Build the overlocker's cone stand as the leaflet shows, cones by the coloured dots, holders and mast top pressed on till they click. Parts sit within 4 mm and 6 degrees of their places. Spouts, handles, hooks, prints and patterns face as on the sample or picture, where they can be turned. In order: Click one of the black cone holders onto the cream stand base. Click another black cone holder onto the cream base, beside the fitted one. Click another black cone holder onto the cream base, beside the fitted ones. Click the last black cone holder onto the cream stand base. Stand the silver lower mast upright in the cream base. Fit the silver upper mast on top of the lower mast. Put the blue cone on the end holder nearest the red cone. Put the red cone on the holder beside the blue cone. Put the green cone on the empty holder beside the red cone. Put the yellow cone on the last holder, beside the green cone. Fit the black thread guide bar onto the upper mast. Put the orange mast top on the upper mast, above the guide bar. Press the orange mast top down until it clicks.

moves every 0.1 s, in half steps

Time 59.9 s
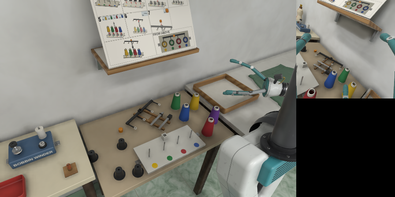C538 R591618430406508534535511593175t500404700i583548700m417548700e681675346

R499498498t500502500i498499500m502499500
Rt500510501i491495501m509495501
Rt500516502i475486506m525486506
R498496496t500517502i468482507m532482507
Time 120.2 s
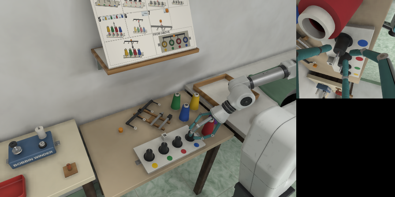C538 R557680405440580495504497400038t500456698i515509700m487507700e678581422

R458474496482472509500
R454476496482470509500
R451474491485466510500
R450468485488466512500
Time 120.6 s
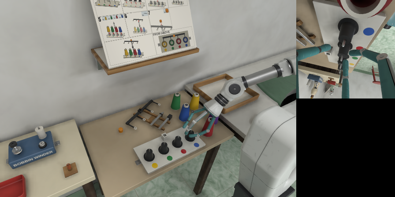C538 R550675404439576477521487403039t500454699i514508700m487507700e673583425

R450454476497466513500
R452442466508468512500
R456434461515470513500e471480519
R457434459517470512500e469478519
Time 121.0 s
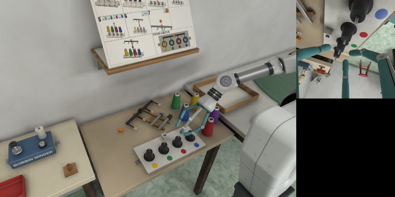C538 R541666398441572463543490410039t500454699i514508700m487507700e667583428

R457438463514468511500
R459446467509468509500
R465456475505472506500
R475468481504480504500
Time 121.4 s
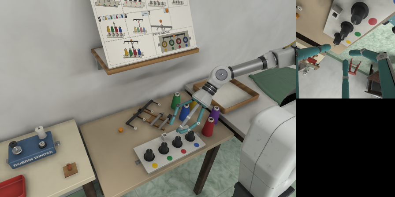C538 R535657393443571458558498418039t500454699i514508700m487507700e660581432

R487480487
hold
hold
hold
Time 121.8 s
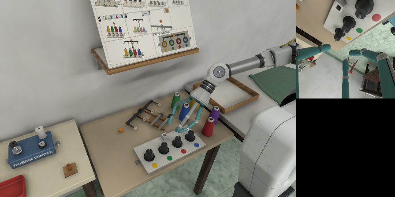C538 R533654391445571456563500422039t500454699i514508700m487507700e658580433

R499498498
hold
R505500506502498499500
R523502524506494495500e515486495
R547504550513490491500e526472489
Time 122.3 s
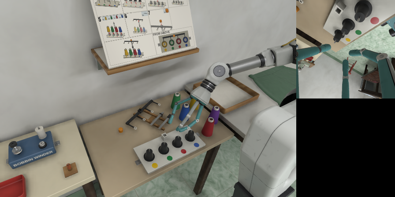C538 R534654393446572456564500423039t500454699i514508700m487507700e659580433

R576502576520484486500e541450484
R599496596522478482500e549446478
R618484604522476480500e553444472
R626472601518474482500e557446467
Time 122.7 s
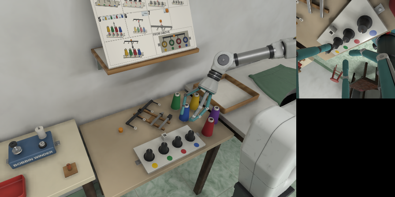C538 R553654411459582460573503432039t500453699i514508700m487508700e666571430

R624464588513476485500e555452466
R608462570508478489500e549464469
R585464550505482493500
R556474528502488495500e524484481
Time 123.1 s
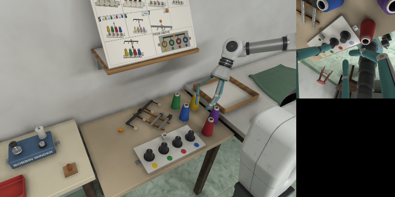C538 R572649423469586460581503442039t500453699i514508700m487508700e675564424

R529484513e511490490
hold
R501498497
hold
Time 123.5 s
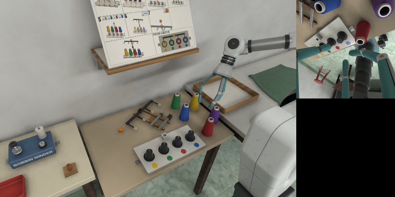C538 R575648425470586459582501443039t500453699i514508700m487507700e677562423

hold
hold
R482508495497498499500
R464520495493496499500
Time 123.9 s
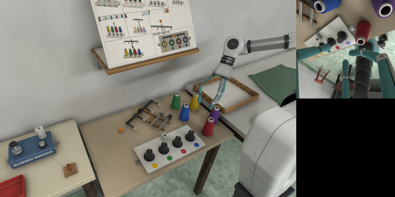C538 R573648424471586459583501444039t500453699i514508700m487508700e676562423

R434542497483494502500
R409560500475494503500e404552558
R392574502475496503500e389564559
R384576499479500502500e379566553
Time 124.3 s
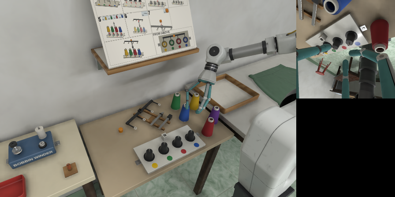C538 R558659424472579446585494447039t500453699i514508700m487507700e660569433

R381572494489506496500e383548542
R378566493501512493500e383532533
R385556506514512493500e396516524
R395544523524508495500
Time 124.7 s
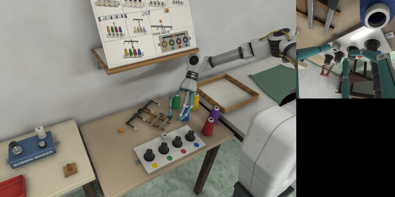C538 R538670424472581448581491443039t500453699i514508700m487507700e639575439

R417536536528500502500
R439530543527496505500
R463526534519496506500
R482518518512498505500
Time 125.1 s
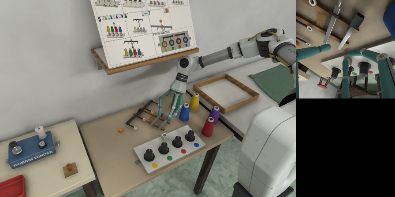C538 R527676431471586458583500444039t500453699i514508700m487507700e627576441

R494510505
R500504500503500501500
R499500498
hold
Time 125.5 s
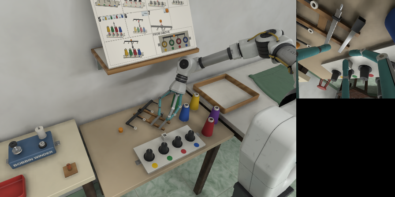C538 R527678432471587460583502444039t500453699i514508700m487508700e627577441

hold
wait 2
R501510497t500505500i496497500m505498500
R501524497499500498500
R501538497t500505500i495497500m505497500
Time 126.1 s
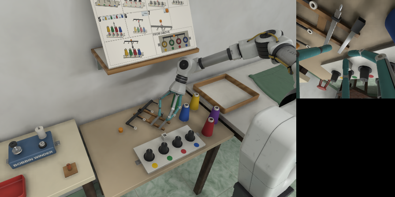C538 R527679432471587460583502444034t500456699i511506700m489507700e626578441

R501542497t500505500
R501542497t500505500i498499500
R501538497t500505500
R499530498t500505500
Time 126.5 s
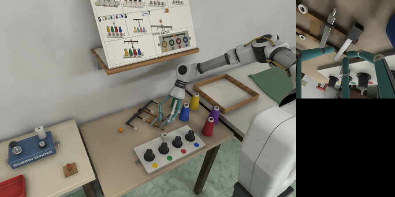C538 R527686432471587459583501444024t500463699i508504700m492504700e625582440

R499522498t500504500
Rt500504500
Rt500504500
Rt500504500
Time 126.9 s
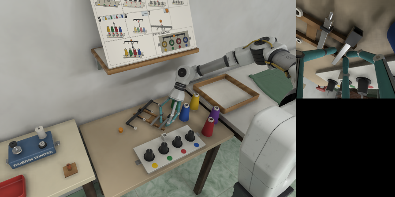C538 R527690432471587459583501444020t500469699i508504700m492504700e624584440

Rt500504500
Rt500504500
Rt500504500
Rt500504500
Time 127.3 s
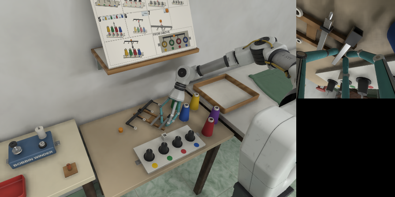C538 R527690432471587459583501444016t500474699i508504700m492504700e624584440

Rt500504500
Rt500504500
Rt500504500
Rt500504500
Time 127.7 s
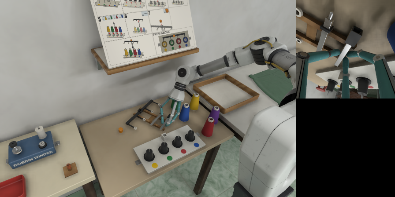C538 R527690432471587459583501444013t500479699i508504700m492504700e624584440

Rt500504500
Rt500501500i499499500m501499500
R499490498t500510497i486492494m514491494
R498480496496504497500t500520492i474485486m526484486
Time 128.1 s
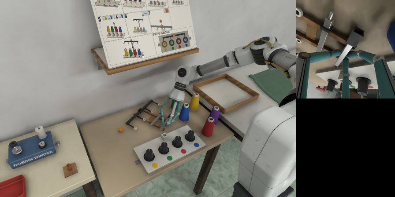C538 R527690432471587459583501444008t500482699i505503699m495504699e624584440

R497464495491512491500t500527489i469482482m531481482
R496454493483522484500t500525490m530482482
R496454493473534477500i469482482m531481482
R496464491465544470500e480488501
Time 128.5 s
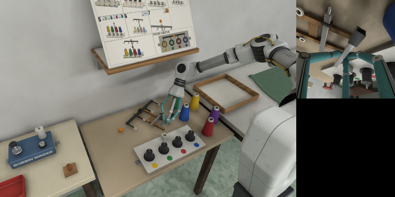C538 R527683431473585455575489435004t500484698i504503698m497503698e623581440

R497474490462550468500t500524491
R496478488463550465500
R496480488463550465500
R496482488461550466500
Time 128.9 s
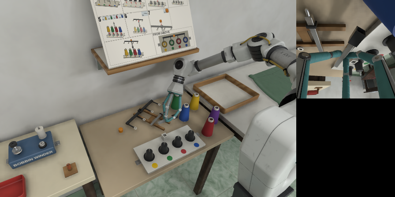C538 R527679429475579444548460422004t500484698i504503698m497503698e620580440

R498484487461550466500
R498486487461550466500e506530495
R497484486461550466500
R499484485461552466500
